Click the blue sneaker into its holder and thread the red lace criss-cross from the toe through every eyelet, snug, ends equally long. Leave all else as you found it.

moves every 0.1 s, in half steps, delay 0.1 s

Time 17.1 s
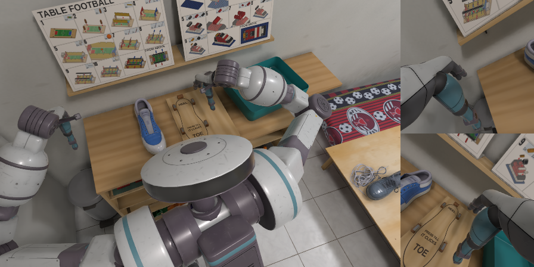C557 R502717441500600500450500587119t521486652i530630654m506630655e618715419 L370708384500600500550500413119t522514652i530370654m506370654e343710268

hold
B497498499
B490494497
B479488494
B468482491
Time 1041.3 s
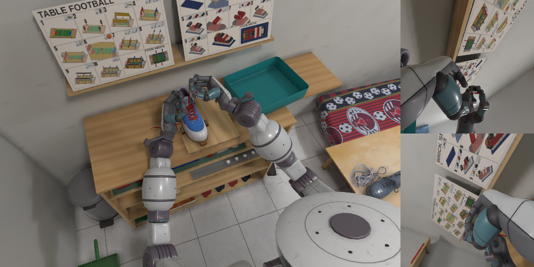C557 R486678416405478479478504597000t524549634i529565636m509556579e617767358 L483692415565424507525512404006t524461633i527423636m509446593e461773278

hold
hold
hold
hold
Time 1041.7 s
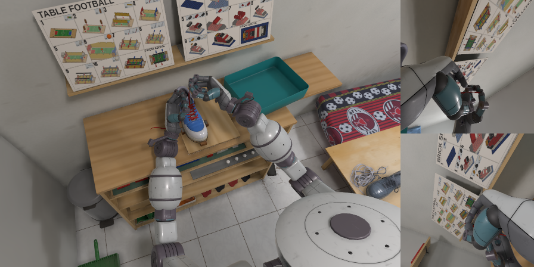C557 R486678416405478479478504597000t524549634i529565636m509556579e617767358 L483691415562422506525512404006t524461633i527423636m509446593e468776280

hold
hold
hold
L502498501
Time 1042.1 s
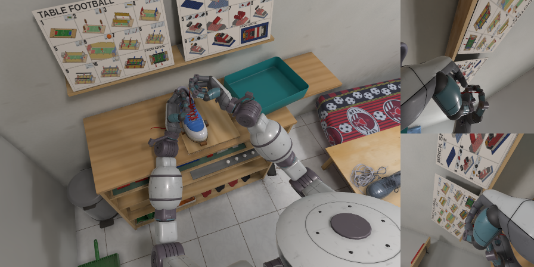C557 R486678416405478479478504597000t524549634i529565636m509556579e617767358 L484691415562422506525512404006t524461633i527423636m509446593e468776280

L508486507e512502513
L514472514e523502525
L517466517e527500531
L518466515e526498528
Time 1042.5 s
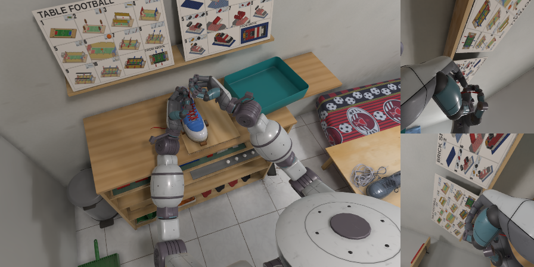C557 R486678416405478479478504597000t524549634i529565636m509556579e617767358 L486688417562422506524512404006t524461633i527423636m509446593e470776283

L514478509e521502518
L508488501e516504508
hold
hold
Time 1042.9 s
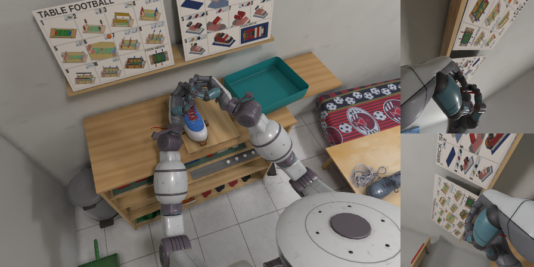C557 R486678416405478479478504597000t524549634i529565636m509556579e617767358 L488684418562422506525512404006t524461633i527423636m509446593e474776287

hold
Lt500497500i500504500
Lt500495500i500505500
Li500505500
Lt500496500i501505500
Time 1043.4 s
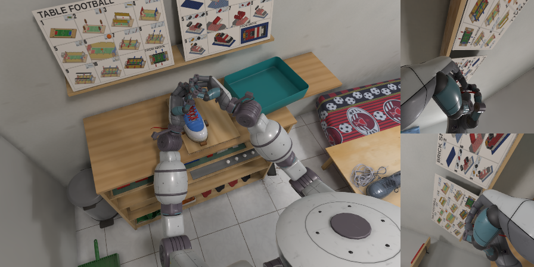C557 R486678416405478479478504597000t524549634i529565636m509556579e617767358 L488684418562422506525512404003t524459633i527425636m509446593e475776287

Lt500497500i501505500
Lt500497500i501505500
Lt500497500i501505500
Lt500496500i500505499
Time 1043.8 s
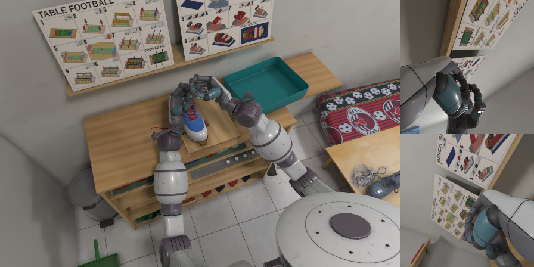C557 R486678416405478479478504597000t524549634i529565636m509556579e617767358 L488684418562422506525512404000t524455633i528431636m509446593e475776287

Lt500496500i500505499
Lt500495500i501505499
Lt500495499
Lt500498498i501503498
Lt500495497i500505496m500500497
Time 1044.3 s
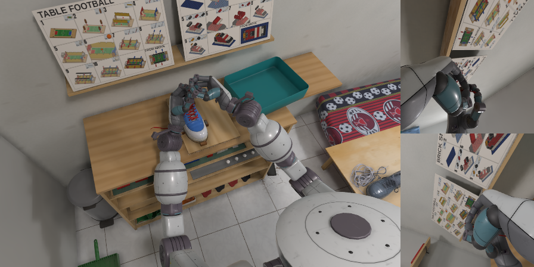C557 R486678416405478479478504597000t524549634i529565636m509556579e617767358 L488684418562422506525512404000t524451634i528435637m509446593e475776287

Lt501493496i501507495m500501496
Li501507496
Lt501490495i502510494m500500496
Lt501490495m500500496
Lm500500496
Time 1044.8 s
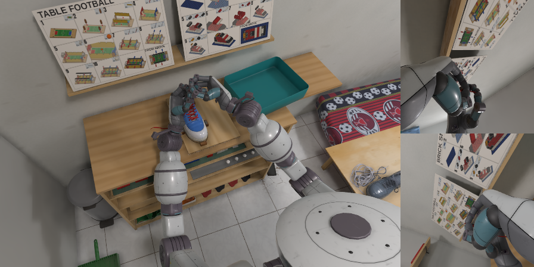C557 R486678416405478479478504597000t524549634i529565636m509556579e617767358 L488684418562422506525512404000t524451633i528436635m509446589e475776287

Lt501490495m500500496
Lm500500496
Lm500500496
Lm500500496
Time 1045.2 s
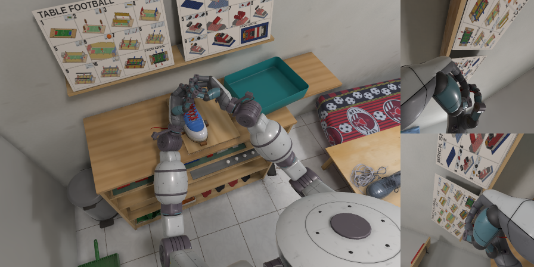C557 R486678416405478479478504597000t524549634i529565636m509556579e617767358 L488684418562422506525512404000t524451633i528436635m509446583e475776287

Lm500499497
hold
Rt501509495 Lm500498499
Rt501504497i500496497m500499504
Rt500497499i499504499m500500507
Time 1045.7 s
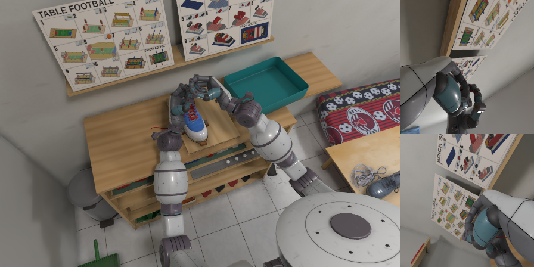C557 R486678416405478479478504597000t524549634i529565636m509556579e617767358 L488684418562422506525512404000t524451633i528436635m509445579e475776287

Rt500494500i498508500m500499512
Rt501494500i499509500m500499510
Rt500495500m500498505
Rt500498500i500502500m500500503
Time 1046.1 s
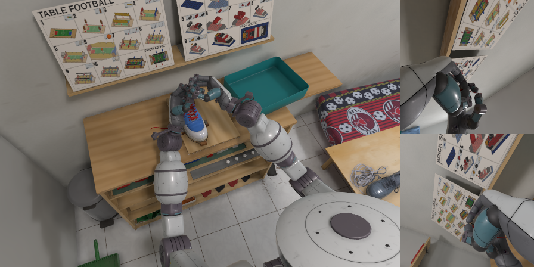C557 R486678416405478479478504597000t524544633i527572635m509554590e617767358 L488684418562422506525512404000t524451633i528436635m509444579e475776287

hold
hold
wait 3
R504500501
R518500504
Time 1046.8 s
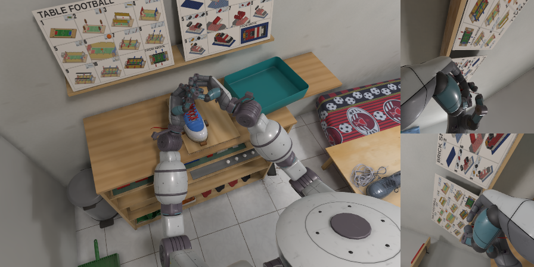C557 R486678416405478479478504597001t524542633i527574635m509554593e617767358 L488684418562422506525512404000t524451633i528436635m509444579e475776287

R531498507
R540492508
R535490508
R520494505
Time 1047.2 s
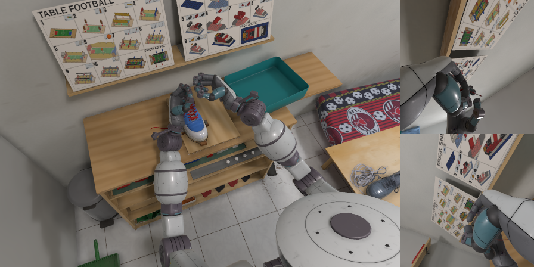C557 R492678418405478480478504598001t524542633i527574635m509554593e622766358 L488684418562422506525512404000t524451633i528436635m509444579e475776287

hold
hold
hold
hold
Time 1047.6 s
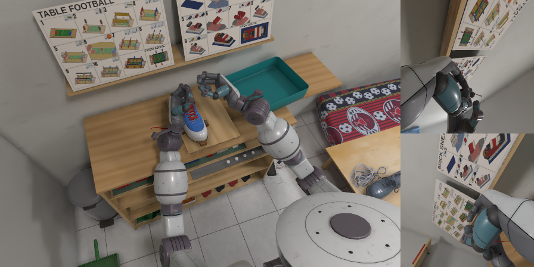C557 R494677418405478479478504597001t524542633i527574635m509554593e624766359 L488684418562422506525512404000t524451633i528436635m509444579e475776287

R540508506507512479500 L488506492500512519500e458480498
R578518513515522459500 L474514484499522538500e422458499
R587528518522526451500 L464514481500526547500e411444506
R568540522524524451500 L468516482500528549500e424440517
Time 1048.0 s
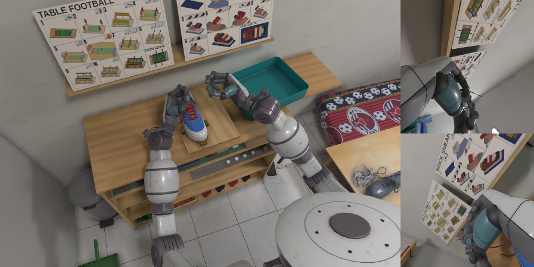C557 R504680420401496489489500599001t524542633i527574635m509554593e632764360 L485686416574433499513515402000t524451633i528436635m509444579e467772287

R549552530526520450500 L467518486499528551500e422430523
R536558536529518449500 L463522491499526551500e417418525
R523560536531518449500 L462524495497518550500
R516560533530518451500 L462524499493506549500
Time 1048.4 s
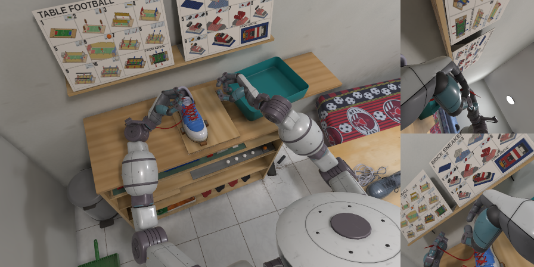C557 R515693428406532506500482598001t524542633i527574635m509554593e647755365 L480691413591462484489515402000t524451633i528436635m509444579e451759290

R503560527531518460500e511488506 L461526503492490546500
R493560525532518471500e498506495 L459530507490476545500
R481562523532516477500 L461534514490468545500
R473560522532516477500 L462534518491464543500
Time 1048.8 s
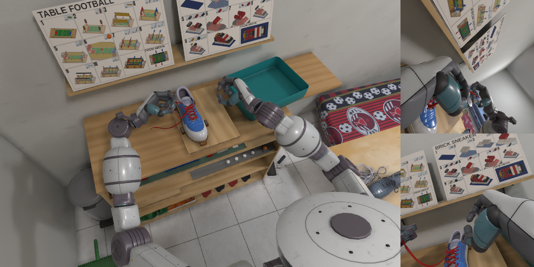C557 R516706434419552527505460591001t524542633i527574635m509554593e651752366 L473699414600492494495505400000t524451633i528436636m509444579e437747287

R467562520531516479500 L465536521491464543500
R468558518528516480500e460534481 L467538522489464543500
R479538512519510488500e474520489 L470536525489464543500
L476536525490462541500
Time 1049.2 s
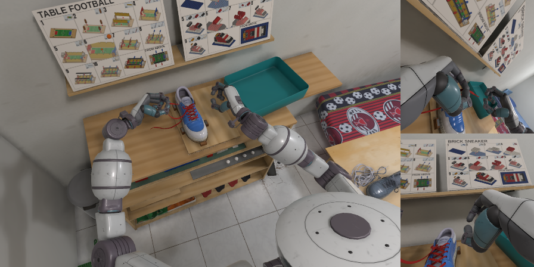C557 R510718439431555547507440580001t524542633i527574635m509554593e644759362 L465708420596523518519499402000t524451633i528436636m509444579e426738278

L482538526490460539500
L486538527492458535500
L490538528493458536500
L494538530492458533500
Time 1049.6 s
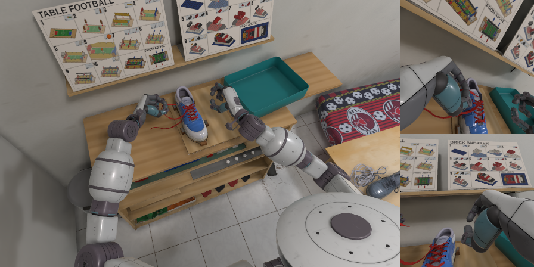C557 R510719440432555548507439579001t524542633i527574635m509554593e643760361 L460717427578548541546501411000t524451633i528436636m509444579e418728272

L500536530492460533500
L505536527493462531500
L511532523493470525500
L516530521494480517500
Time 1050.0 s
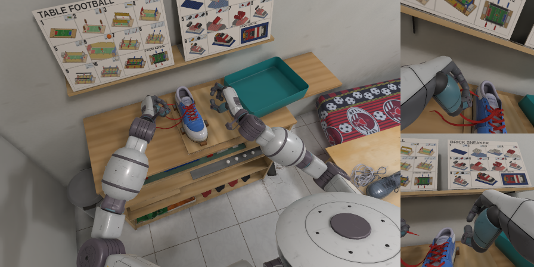C557 R510719440432555548507439579001t524542633i527574635m509554593e642760361 L459726433551566555567510426000t524451633i528436636m509444579e419727275

L520528520493488514500e519508535
L522528516493490513500e516506531
L516516510495492507500
hold
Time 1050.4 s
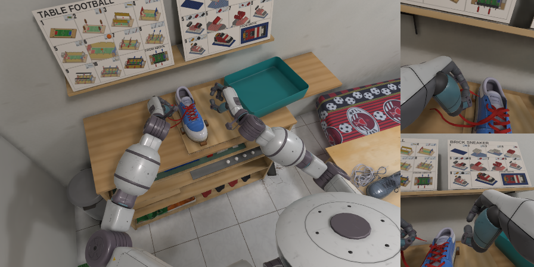C557 R510719440432555548507439579001t524542633i527574635m509554593e642760362 L462732437540572556572513432000t524451633i528436636m509444579e423730282

L500500500
hold
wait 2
L502500501
R501500503 L502500501
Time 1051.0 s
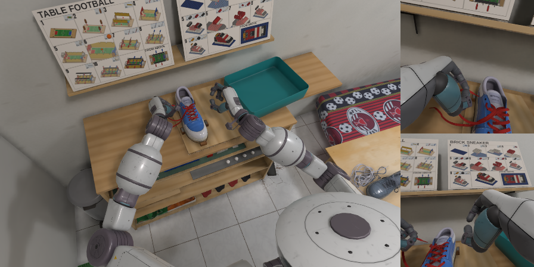C557 R510719440432555548507439579001t524542633i527574635m509554593e642760362 L462732437539573556573513433000t524451633i528436636m509444579e424731283

hold
hold
hold
L502506501505504487500
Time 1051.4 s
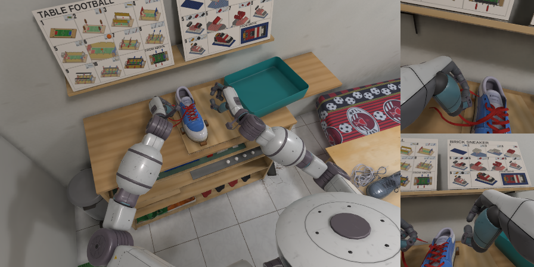C557 R510719440432555548507439579001t524542633i527574635m509554593e643760362 L462732437539573556573513433000t524451633i528436636m509444579e424731283

L504512499509508474500
R498502499 L503514497513508469500
L504510499512506472500
L506508502508504484500
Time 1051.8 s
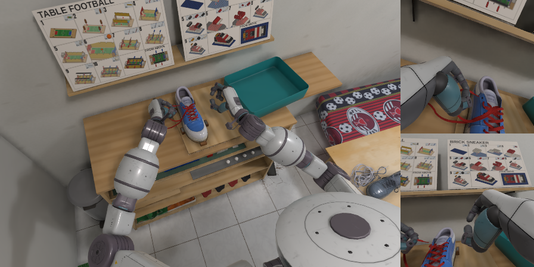C557 R510719440432555548507439579001t524542633i527574635m509554593e643760362 L464734437553561559571505430000t524451633i528436636m509444579e425734280

L509504505
L508504503501500498500
hold
hold
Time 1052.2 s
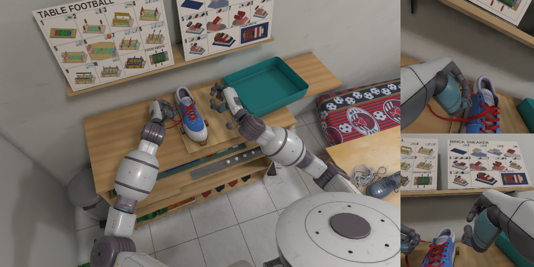C557 R510719440432555548507439579001t524542633i527574635m509554593e642760362 L465734437557557559571503429000t524451633i528436636m509444579e426737279

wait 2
L502498501
L504498501
L506498502
L506500502
